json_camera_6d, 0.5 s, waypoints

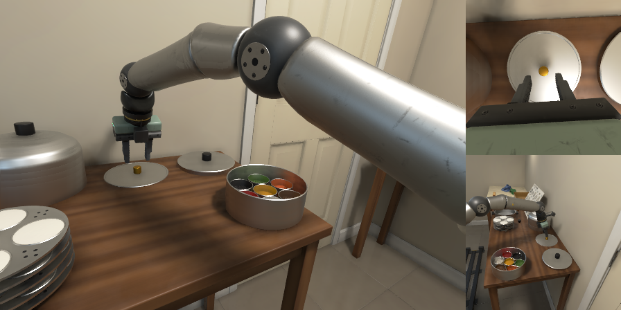R -270 5 668, -23 80 55, 83 -13 54, 44. Camera 306, 7 -94 -33
{"arm": {"position": [-0.270, 0.005, 0.668], "rotation": [-0.499, -0.588, 0.636, 0.834, -0.128, 0.536], "gripper": 0.044}}

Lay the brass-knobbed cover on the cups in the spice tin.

{"arm": {"position": [-0.279, 0.036, 0.692], "rotation": [-0.504, -0.590, 0.631, 0.830, -0.127, 0.543], "gripper": 0.044}}
